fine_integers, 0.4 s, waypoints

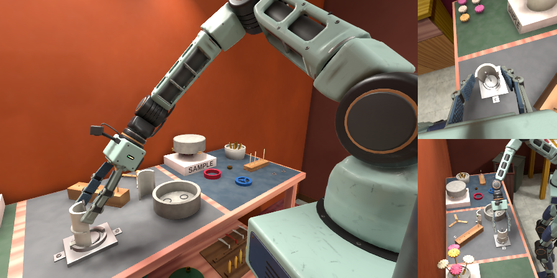R 385 431 106, -22 60 -77, 94 34 0, 73. Base. Camera -116 304 389, 91 -33 -26, -34 -94 1
38469,43051,10586,-14517,-20656,-5261,7273,0,0,0

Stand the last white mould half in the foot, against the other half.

39408,42707,13586,-14421,-20694,-5177,7276,-2,13,1
